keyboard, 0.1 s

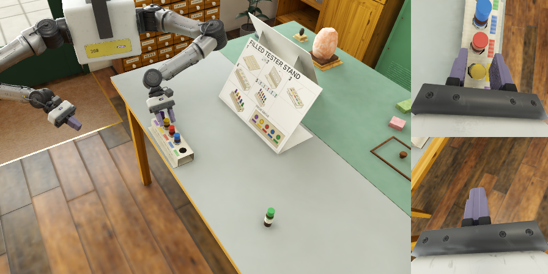R -496 922 951, 78 48 -40, -45 0 -89, 0. L -142 899 958, 34 70 -64, -88 0 -47, 37. Base. Camera 986, 1 72 70, 100 -1 0

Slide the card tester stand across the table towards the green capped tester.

L> r7
